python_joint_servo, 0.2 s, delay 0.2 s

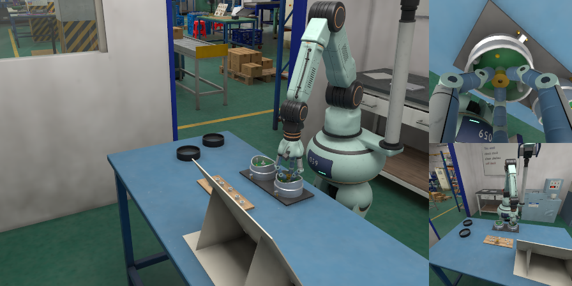R joints -18 22 128 -3 25 102, 353 118 77, 0 0 -100, 15 -99 0, 18, tips 0 -17 146, 15 8 146, -15 8 145. Torso joints 312. Base. Camera 1201 1089 749, -44 -81 -39, -88 48 0
arm.servo_j([-0.313, 0.392, 2.237, -0.052, 0.435, 1.775])
arm.gripper.move(0.018)
arm.move_thumb(0.000, -0.017, 0.146)
arm.move_index(0.015, 0.008, 0.146)
arm.move_middle(-0.015, 0.008, 0.145)
torso.move(0.312)
base.move(0.000, 0.000, 0.000)

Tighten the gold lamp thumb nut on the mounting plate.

arm.servo_j([-0.312, 0.393, 2.233, -0.049, 0.442, 2.712])
arm.gripper.move(0.003)
arm.move_thumb(0.000, 0.000, 0.137)
arm.move_index(-0.007, -0.004, 0.132)
arm.move_middle(0.004, -0.004, 0.133)
